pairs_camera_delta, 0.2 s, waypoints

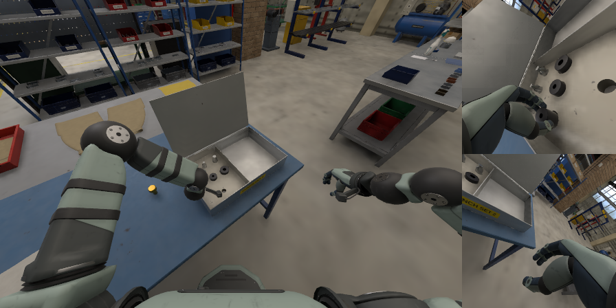R 347 117 541, 0 65 76, 1 -76 65, 31, tips 12 17 105, 20 61 105, 6 61 105, -8 34 55. L -132 131 712, -12 53 84, 4 85 -53, 22, tips 12 -21 104, 20 -54 105, 5 -57 105, -8 -36 47. Base. Head 0 49. Camera 684, 0 -66 -75

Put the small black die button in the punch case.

R: position x=+0 y=+0 z=+0 rotation rx=+0.0 ry=+0.0 rz=+0.0 grip=-1 thumb thumb_x=+0 thumb_y=+0 thumb_z=+0 index index_x=+0 index_y=+0 index_z=+0 ring ring_x=+0 ring_y=+0 ring_z=+0 | L: position x=-2 y=+0 z=+2 rotation rx=-2.6 ry=+1.5 rz=-1.3 grip=-15 thumb thumb_x=+2 thumb_y=-15 thumb_z=-4 index index_x=-1 index_y=+7 index_z=-2 middle middle_x=+0 middle_y=+8 middle_z=-3 ring ring_x=+0 ring_y=+1 ring_z=+0 | base forward=+0 left=+0 turn_left=+0.0
